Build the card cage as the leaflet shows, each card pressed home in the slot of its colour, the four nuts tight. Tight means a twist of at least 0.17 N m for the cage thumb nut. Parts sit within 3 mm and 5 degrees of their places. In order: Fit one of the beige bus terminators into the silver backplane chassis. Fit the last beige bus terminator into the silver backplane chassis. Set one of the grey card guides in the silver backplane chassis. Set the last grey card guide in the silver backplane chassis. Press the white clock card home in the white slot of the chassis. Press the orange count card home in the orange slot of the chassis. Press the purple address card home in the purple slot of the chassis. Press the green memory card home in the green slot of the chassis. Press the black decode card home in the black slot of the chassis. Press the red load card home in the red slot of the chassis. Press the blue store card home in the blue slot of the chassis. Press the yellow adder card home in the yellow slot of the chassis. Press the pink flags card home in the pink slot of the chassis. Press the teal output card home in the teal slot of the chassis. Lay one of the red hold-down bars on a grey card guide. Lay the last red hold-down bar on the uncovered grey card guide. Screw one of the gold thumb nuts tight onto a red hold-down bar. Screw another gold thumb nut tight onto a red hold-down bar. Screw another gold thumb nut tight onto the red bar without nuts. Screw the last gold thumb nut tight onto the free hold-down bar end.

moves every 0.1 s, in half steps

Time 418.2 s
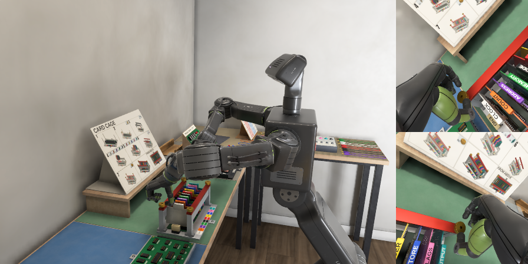C515 R484647600500600500414500551017t514523607i517568608m506543574r490540566l478540559e530579657 L469648538500600500586500448018t522477608i517432608m506456574r490460566l479461559e505575455

R498502470t506503499 L497502463t494496499
R528502472t504504498 L528502467t495496498
R536500495t500501499 L536500495t499499499
R524496521 L523496522t501500500e486492516
R525498532 L524494533
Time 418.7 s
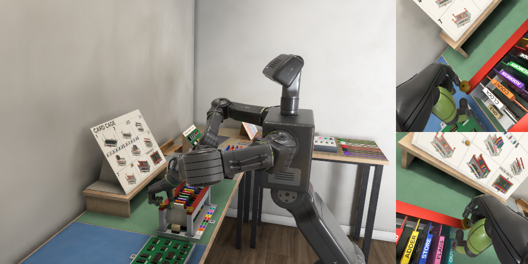C515 R487648597499600500414499551016t518526606i518572609m506543574r490540566l478540559e529579656 L471649535500600501586500449016t516474606i517429608m506456574r490460566l479461559e508575451

R533500530 L533496530
R528498515i500495499 L529496517i501505498
Rt499500500i500494498 L517498502t500501500i501507498
Ri500495498 Li501507498
R500498496 Li501507498
